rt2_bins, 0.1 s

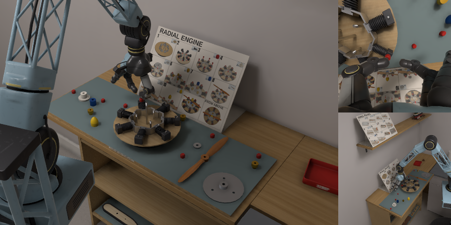R 657 -60 1005, 0 0 -100, 53 85 0, 23, tips 0 -25 158, 30 124 157, 0 22 160, -30 123 158. Base. Camera -526 -553 1844, 77 24 -59, 31 -95 1

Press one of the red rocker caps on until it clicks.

0 129 129 125 128 128 128 217 128 128 128 128 128 128 128 128 128 128 128 128 128 128 128
